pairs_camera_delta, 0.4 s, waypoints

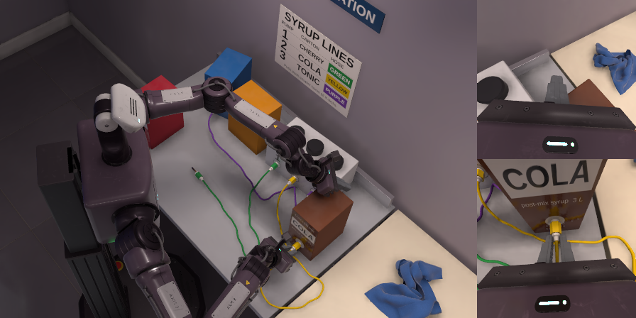R 166 293 1824, 52 1 85, 67 62 -42, 12. L 340 88 1802, 76 35 55, 6 81 -59, 0. Base. Camera 1704, 2 -58 -81

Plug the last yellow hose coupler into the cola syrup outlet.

R: position x=+9 y=-7 z=+1 rotation rx=+0.7 ry=+0.7 rz=-0.6 grip=-12 | L: position x=-6 y=+13 z=+5 rotation rx=+0.5 ry=-0.2 rz=+1.5 grip=+1 | base forward=+0 left=+0 turn_left=+0.0
